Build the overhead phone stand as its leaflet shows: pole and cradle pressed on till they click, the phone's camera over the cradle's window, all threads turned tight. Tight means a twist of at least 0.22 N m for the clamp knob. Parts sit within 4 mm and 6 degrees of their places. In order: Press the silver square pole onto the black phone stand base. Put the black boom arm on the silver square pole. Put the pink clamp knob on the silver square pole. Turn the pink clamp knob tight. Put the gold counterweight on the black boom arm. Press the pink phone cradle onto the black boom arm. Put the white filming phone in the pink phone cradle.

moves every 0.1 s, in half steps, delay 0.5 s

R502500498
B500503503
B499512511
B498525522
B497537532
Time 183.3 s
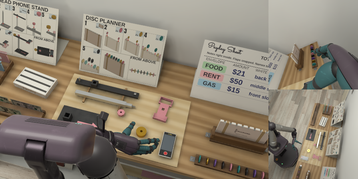C555 R519775394561546564574494433096t515488623i521606624m504606625r487607622l472604602e485686329

B496547541
B495554547
B495558551
R500498498 B494559553
B494558553
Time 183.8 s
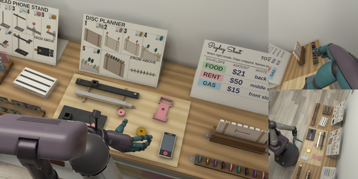C555 R509775398558546567577494437096t515488623i521606624m504606625r487607622l472604602e479686331

B494555549
B495549544
B496541536
B498530527
B499518517
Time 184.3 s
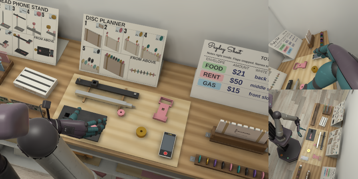C555 R462775413545546576588494453096t515488623i521606624m504606625r487607622l472604602e448686341

hold
hold
hold
hold
hold
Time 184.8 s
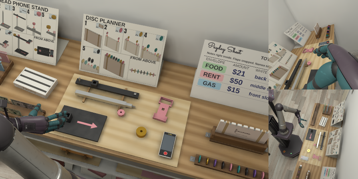C555 R427775417534546582593493465096t515488623i521606624m504606625r487607622l472604602e421686344

hold
hold
hold
R502496499
R502490499e498490500
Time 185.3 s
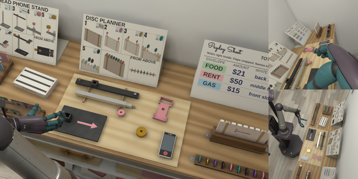C555 R427775417533546582594494466096t515488623i521606624m504606625r487607622l472604602e419686344

R502480499e498480501
R502468499e496468501
R500456498e498456501
R502444500e502448500
R502434500e509442498
R502434499e509442498
R502438499e504444499
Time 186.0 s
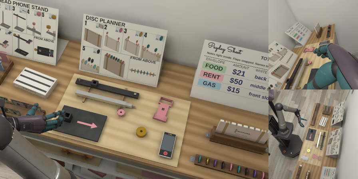C555 R426773417533546582594494466096t515488623i521606624m504606625r487607622l472604602e419685344

R500442498e500446500
R500444498e498446500
R502446499e496446501
R502444499e496446501
R502444499e498444500
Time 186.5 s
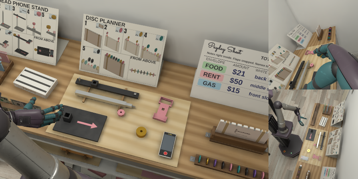C555 R426762417533546582594494466096t515488623i521606624m504606625r487607622l472604602e420674343

R502444499e498446501
R502444499e500446500
R502446499e498446501
R502444499e498446500
R502444499e498446500
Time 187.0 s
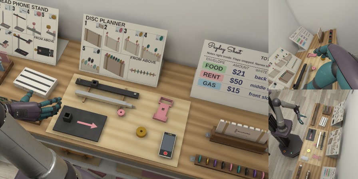C555 R426751417533546582594494466096t515488623i521606624m504606625r487607622l472604602e420663343

R502442499e500446500
R502444500e500446500
R502444500e500446502
R502448499e496448501
R502448499e496448501
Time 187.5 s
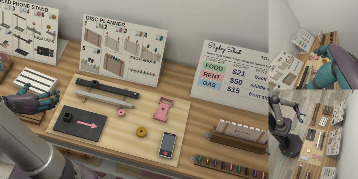C555 R426739417533546582594494466096t515488623i521606624m504606625r487607622l472604602e420651343

R502446499e498448501
R502446499e498448501
R502446499e498446501
R502452499e491448502
R502460499e485452502
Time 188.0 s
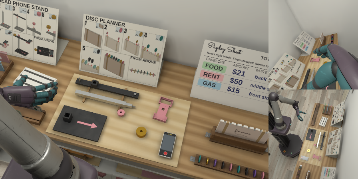C555 R426728417533546582594494466096t515488623i521606624m504606625r487607622l472604602e420640343

R502470499e487466503
hold
hold
hold
hold
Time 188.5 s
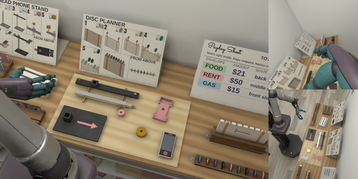C555 R426717417533546582594494466096t515488623i521606624m504606625r487607622l472604602e420629343

hold
Ri501500500r500494501l500499500
Ri502500500m501500500r500467498l502482507
Rm502500500r502438474l505451500
Ri502500500m502500500r502445453l507438474
Rr503469452l505456455
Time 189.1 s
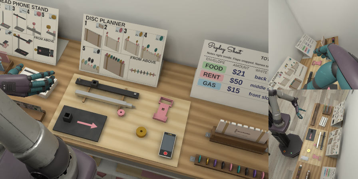C555 R426714417533546582594494466096t515488623i521606624m504606625r487607622l472604602e418625344

Rl503484459
Rr500499491l500499479
Rr500500498l500501494
Rr501500498l501500498
R501500502
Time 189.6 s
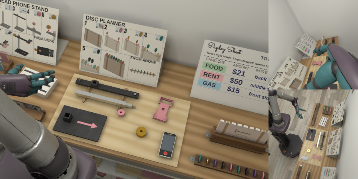C555 R426714417533546582594494466096t515488623i524605624m506606625r490542587l477544591e419625344

R501502506499498498500r500500498
R501506513497496497500r500500498
R499510520493494494500
R499514529491490494500e488508522
R497518536488488491500r500501499e487510530
R498524543486486490500e485512537
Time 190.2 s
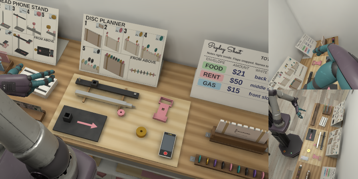C555 R426714417533546582594494466096t515488623i524605624m506606625r490539569l479539560e419625344

R498530549482484487500e481516543
R501538554481482487500e480518549
R502546560477480486500e480522555
R503554565473478485500e482524564
R506562567469476484500e487528571
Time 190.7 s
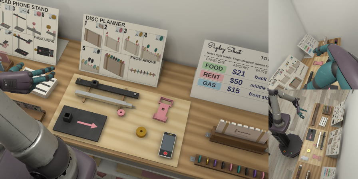C555 R426716421531549581595488471096t515488623i524605624m506606625r490540567l479539560e416626347

R510572568466476486500e493530579
R514582567462474487500e499534586
R516590568460472486500e508538593
R521600565456470487500e519542599
R524610560453470489500e530546602
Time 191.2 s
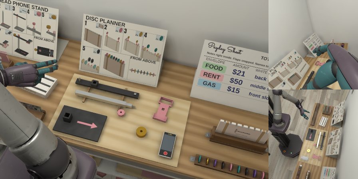C555 R425725433526558577596476485096t515488623i524605624m506606625r490540566l479539560e412630357

R530616555452468492500e542548605
R531622549451468496500e556552606
R533626541451466500500e569554604
R535630533450466502500e584560601
R535628525451464507500e598562596
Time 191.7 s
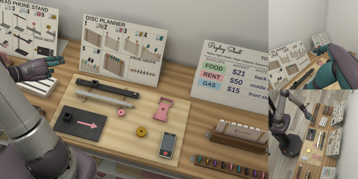C555 R427743447520574564593465511096t515488623i524605624m506606625r490540566l479539560e412637375

R535626519454464509500e610564589
R534620512457464514500e621566577
R531614510461464517500e632572567
R529604507466464522500e641570553
R527592507471464524500e645572540
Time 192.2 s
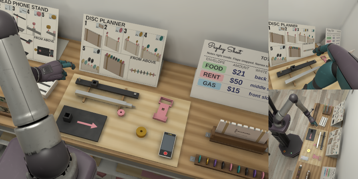C555 R433769457512592538586471543096t515488623i524605624m506606625r490540566l479539560e423648397

R527580507477466525500e650572525
R527568509483466527500e652574511
R528556511489468528500e651574496
R530544513495470528500e648572483
R533532518502472527500e643570469
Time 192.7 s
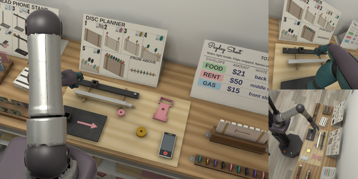C555 R438794459497600509573495569096t515488623i524605624m506606625r490540566l479539560e447662413

R538522522506474524500e636568459
R542514523511478523500e630570450
R546506524514480520500e619564443
R550500525517482516500e610562436
R554496524517484514500e599558434
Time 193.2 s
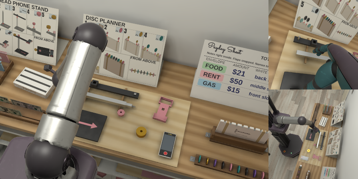C555 R443808461479598494553517583096t515488623i524605624m506606625r490540566l479539560e477677415

R556492524520488511500e586558435
R555490520518490509500e576550434
R553490517519492507500e565546438
R552488515517492506500e556546442
R546488513516494504500
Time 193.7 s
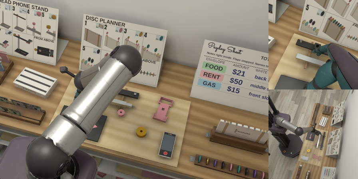C555 R450811466466594495536518591096t515488623i524605624m506606625r490540566l479539560e503690405

R543488510514496503500
R535490509512498501500
R528492505510498500500
R520494503
hold
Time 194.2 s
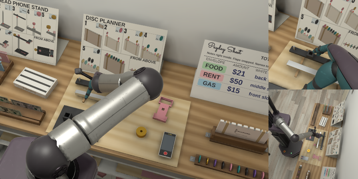C555 R461810471460592504528508596096t515488623i524605624m506606625r490540566l479539560e518700393

hold
hold
R500498498
hold
hold
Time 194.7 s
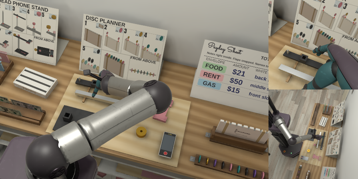C555 R468808473459591510526501597096t515488623i524605624m506606625r490540566l479539560e523704385

hold
hold
R499498498
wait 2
R499506496t500510501i500486501m500489500
R499514496t500512501i500485501m500488500
R499522496t500513501i500487500m500488500e503530495
R499526498t500512500i500489500m500488500
R499528498500500498500t500513500i500488500m500488500
R499526498t500512500i500488500m500488500
R499528498t500511500i500490500m500488500
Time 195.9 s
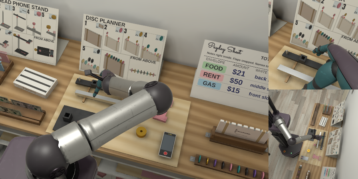C555 R469808473459590510526500597096t515490624i524602625m506604625r490540566l479539560e524705385

R499528498t500509500i500495500m500493500
R499528498t500503500i500497500m500495500
R499528498t500503500m500497500
R499528498t500502500i500497500r500500499
R499528498500500498500t501514498i499492499m500493498r500500497l500501498
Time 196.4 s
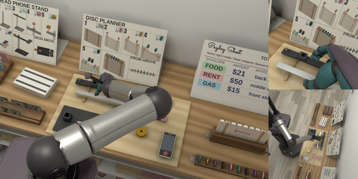C555 R469813473459591511526500597056t515511624i524579625m506583625r490540566l479539560e524711384

R499528498t500505499i500498499m500497499r500500499l500501499
R499528498t500498500i500502500m500501500r500500501
R499528498l500500501
R499528498
R499528498i500501500
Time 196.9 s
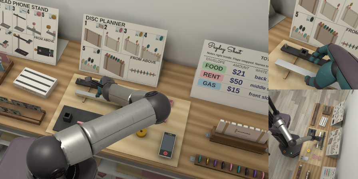C555 R469819473459591511526500597040t515519624i524573625m506574625r490540566l479539560e524717384

R499528498
R500528498500502498500
R499528498
R499528498
R499526498
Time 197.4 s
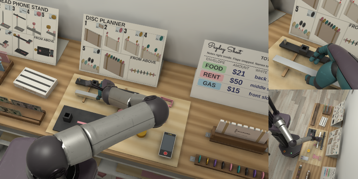C555 R469825472460591511526500597037t515521624i524573625m506573625r490540566l479539559e523722384

hold
R500508498
hold
hold
hold
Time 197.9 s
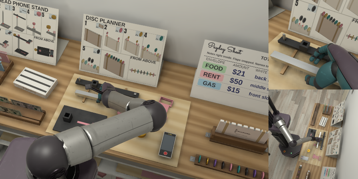C555 R469831472461591511526500596038t515520624i524573625m506573625r490540566l479539559e522728383

Rt500505500i500496500m500496500
hold
Rt500505500i500496500m500496500
Rt500504500i500496500m500496500
Rt500504500i500496500m500496500
Ri500496500m500496500
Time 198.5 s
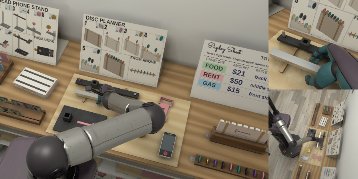C555 R469834472461591511526500596038t515520624i524573625m506573625r490540566l479539559e521730383

Rt500504500i500495500m500496500
Rt500504500i500496500m500496500
Ri500495500m500496500
Rt500499500i499500500m500495500
Rt500504499i499498499m500499499r500500499
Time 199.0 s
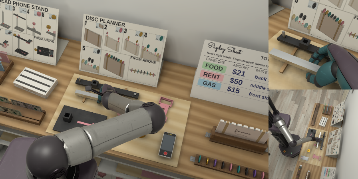C555 R469834472461591511526500596025t515527624i524567625m506567625r490540566l479539559e521730383

Rt501511497i499495498m500497498r500500497l500500498
Rt501518495i499492498m500494497
Rt501517495i499492498r500500497l501500497
R500496500m500493497r500500497
R500484500i499491497m500492497l501501498
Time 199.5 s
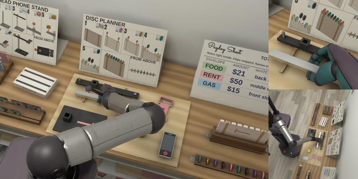C555 R469834472461591511526500596018t515529625i523562626m506562626r490540566l479539559e521730383

R498470500498500500500r500500497l500500498
R497462497496498491500t502516495l500500498e499448520
R491458496492498482500r499500497l500500498
R478450490486498472500
R466442486482498465500r500501498l500501498
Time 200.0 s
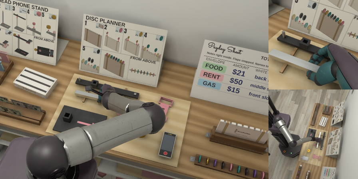C555 R469834472461591511526500596015t515532624i523562625m506562625r491540562l479539556e521730383

R456436477481498458500
R450432469480498456500e414378588
R446432462480496456500r499501499l500501499e407388578
R443432457478496455500e398396570
R442434453478496454500e394410563
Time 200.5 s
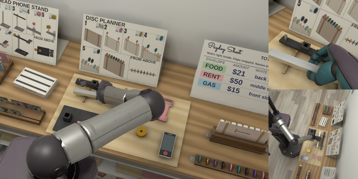C555 R467826471470595506526502597015t515531624i524561625m507562625r490540559l479540553e520720389

R442434453478494454500r500501499
R442438451478494455500
R446440452480494456500
R449444455480494456500
R453448458480492456500
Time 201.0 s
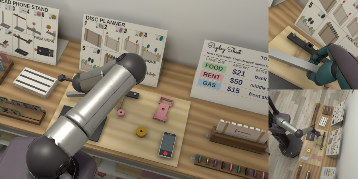C555 R458813465500600492525507596015t515531624i524561625m507562625r490541557l478542552e504696405

R456454462478492455500
R459460465478492455500e407496525
R462468470480492456500t503517495r500501499
R467474475480490456500
R474484481482490456500
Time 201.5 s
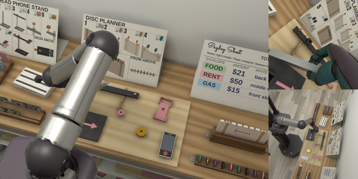C555 R448801455531593480525513596015t515531624i524561625m507562625r490542556l478542551e483682414

R479494487481490458500
R486502490486492466500
R491504494490494475500
R499504496494496484500
hold
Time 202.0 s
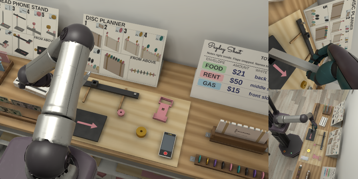C555 R441793449559575470524519595015t516532624i524561625m507562625r490543556l478542551e464680419

hold
hold
R500498498
hold
R502500499
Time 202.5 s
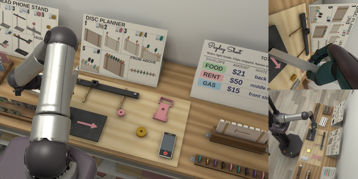C555 R439793448574559468523523595015t516532624i524561625m507562625r490543556l478542551e451686422

R505504497
R507508498500498500500
R505510497
R506508499
R510506502
R510502502502500499500
R508500500504500493500
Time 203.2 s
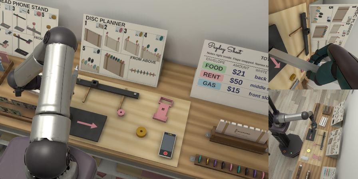C555 R439794448575558468523523595015t516532624i524561625m507562625r490543556l478542551e451686422

R495498495510500486500
R481498487514500475500
R466500479518500469500
R459502473521500466500
R459504473518500469500
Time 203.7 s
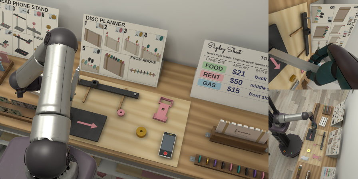C555 R441796448575558468522523595015t516532624i524561625m507562625r490543556l478542551e451688422

R467506475514500477500
R476506482510500484500
hold
hold
hold
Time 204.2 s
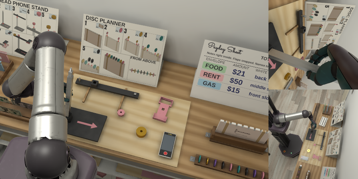C555 R437795446583548473525510596015t516532624i524561625m507562625r490543556l478542551e439693423

hold
hold
hold
hold
R502498499
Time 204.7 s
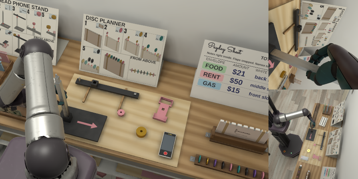C555 R432796443589540476526500597015t517532624i524561625m507562625r490543556l478542551e430699421

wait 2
R502510499t502526490i498487496m498488495r500500501
R503522497500498502500t503535483i497483493m498484492
R503534497t504535483i497482493m499483492
R503536497t504536482i497481492m500482491r500500499
R503534497
R500530498500498500500
hold
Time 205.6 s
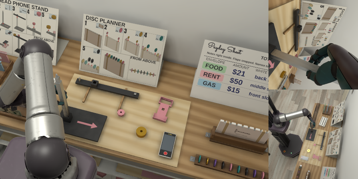C555 R432797443589540476526500597014t516532624i524561625m506562625r490543556l478542551e430700421

R500510498
hold
hold
R501504496500498500500
R501506494502496500500
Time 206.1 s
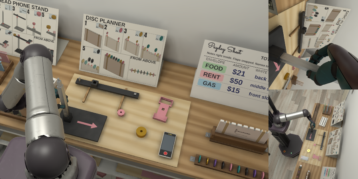C555 R433804443589540477525501597014t516533624i523561625m508561625r490543556l478542551e428705421

R501510494
R501514494
R501518494
R501520494
R503518497
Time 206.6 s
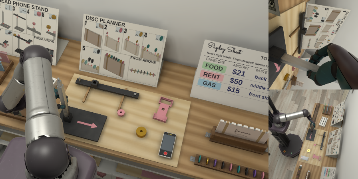C555 R433805444589540478524500597014t516533624i523561625m508561625r490543556l478542551e428706421

R503516497
R503508497
R505500497
R505494497
R505488497
